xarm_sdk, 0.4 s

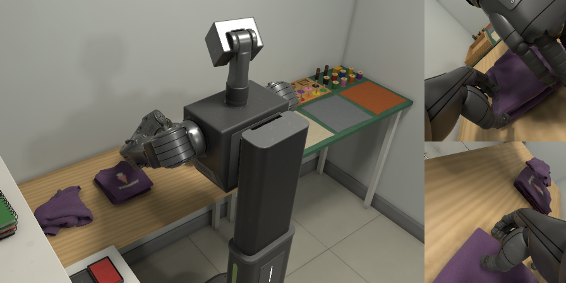R 397 -148 41, 0 -17 -98, 0 98 -17, 40, tips 12 13 104, 18 66 105, 3 66 105, -11 66 102, -23 67 92. L 511 -151 41, 0 -18 -98, 0 98 -18, 39, tips 13 -14 104, 18 -65 106, 3 -66 106, -10 -66 102, -23 -67 92. Base. Camera -724 780 1181, 60 -54 -59, -65 -76 3
right.set_servo_cartesian([397.1, -148.4, 40.7, -170.0, 0.1, 179.8])
right.set_gripper_position(423)
right.move_thumb(12.3, 12.9, 104.4)
right.move_index(17.7, 65.5, 105.5)
right.move_middle(2.9, 65.8, 105.4)
right.move_ring(-11.0, 66.0, 102.0)
right.move_little(-23.1, 67.4, 91.8)
left.set_servo_cartesian([511.3, -150.7, 40.9, -169.7, 0.0, -180.0])
left.set_gripper_position(417)
left.move_thumb(12.5, -13.6, 104.4)
left.move_index(17.9, -65.5, 105.5)
left.move_middle(3.1, -65.9, 105.6)
left.move_ring(-10.3, -65.7, 102.4)
left.move_little(-23.4, -67.4, 91.7)
base.move(0.0, 0.0, 0.0)

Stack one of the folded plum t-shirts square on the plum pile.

right.set_servo_cartesian([397.8, -147.5, 22.5, -170.0, 0.1, 179.8])
right.set_gripper_position(421)
right.move_thumb(12.4, 12.7, 104.4)
right.move_index(17.7, 64.8, 105.5)
right.move_middle(2.9, 65.9, 105.4)
right.move_ring(-10.9, 66.2, 102.0)
right.move_little(-23.0, 66.8, 91.8)
left.set_servo_cartesian([509.7, -152.1, 22.2, -169.8, -0.1, -180.5])
left.set_gripper_position(418)
left.move_thumb(12.6, -13.4, 104.4)
left.move_index(17.8, -64.8, 105.5)
left.move_middle(3.2, -66.0, 105.6)
left.move_ring(-10.3, -65.9, 102.4)
left.move_little(-23.3, -66.8, 91.7)
base.move(0.0, 0.1, 0.0)
